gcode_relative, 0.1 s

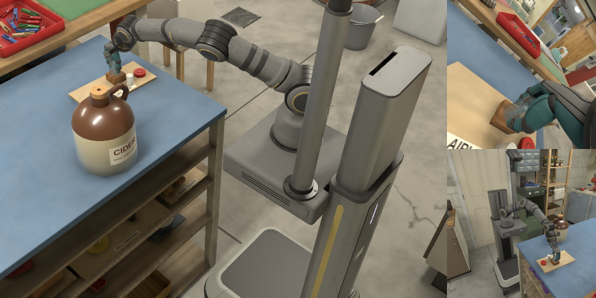R 672 123 60, 0 0 -100, 97 -24 0, 29, tips 13 17 105, 18 58 106, 3 58 105. Base. Camera -471 1034 1099, 43 -57 -70, -77 -64 5

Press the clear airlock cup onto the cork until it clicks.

G91 G1 X-0.4 Y0.1 Z0.7 A0.0 B0.0 C0.0 S12.4
M100 (thumb) 0.6 2.5 -1.0
M100 (index) 0.0 -2.0 -0.5
M100 (middle) 0.0 -1.4 -0.1
